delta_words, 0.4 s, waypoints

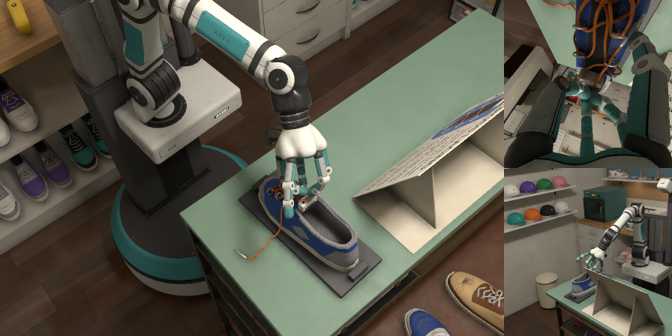R 40 960 609, 15 78 -61, 97 -24 -6, 0, tips 0 -6 135, 89 -29 145, 4 4 136, -7 5 134, -89 -29 145. Base. Camera 1114, -7 81 58, 100 8 0

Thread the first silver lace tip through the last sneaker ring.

R left 1 cw 1t500511491i500500500m493492493r508494493l500500500 B500500500
